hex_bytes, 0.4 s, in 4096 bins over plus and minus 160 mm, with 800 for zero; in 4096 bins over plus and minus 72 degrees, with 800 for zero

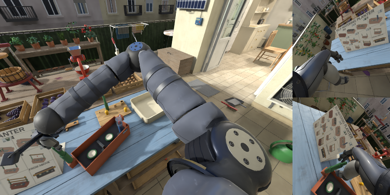R -366 437 210, -2 100 0, -95 -2 32, 30, tips 15 24 124, 24 70 125, 6 69 125, -10 40 63, -21 39 58. L -545 343 -157, 0 100 0, 78 0 -62, 58, tips 15 -10 125, 23 -83 125, 6 -83 125, -10 -40 66, -22 -39 59. Base. Head -46 40. Camera 681, 0 65 76, 100 0 0

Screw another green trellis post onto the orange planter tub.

7EB8125B680080080EA4F7FE7E58008028108028008128008017FF827800800800800800800800800800645800800800800800800800800800800800800800800800800800800800800
